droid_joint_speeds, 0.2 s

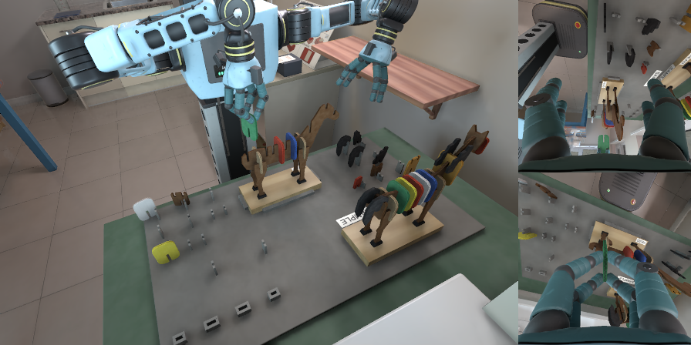R joints 109 33 -84 108 111 -100 -33, 394 -74 1091, 0 1 -100, -35 94 1, 0, tips 19 -6 130, 19 8 130, -19 8 130, -19 -7 130. L joints 97 100 -82 127 -62 87 38, 341 304 1035, 6 -42 -91, 99 14 0, 112, tips 19 66 131, 19 -66 131, -19 -66 131, -19 66 131. Torso joints 677. Base. Camera 922 -252 1419, -69 25 -68, 40 91 -7

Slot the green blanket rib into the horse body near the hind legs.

[0.02, -0.27, -0.08, -0.27, -0.03, 0.08, 0.69, 1.00, 0.000, 0.000, 0.000, 0.000, 0.000, 0.000, 0.000, 0.000, 0.000, 0.000, 0.000, 0.000, 0.00, 0.00, 0.00, 0.00, 0.00, 0.00, 0.00, 0.00, 0.000, 0.000, 0.000, 0.000, 0.000, 0.000, 0.000, 0.000, 0.000, 0.000, 0.000, 0.000, 0.000, 0.000, 0.000, 0.00]
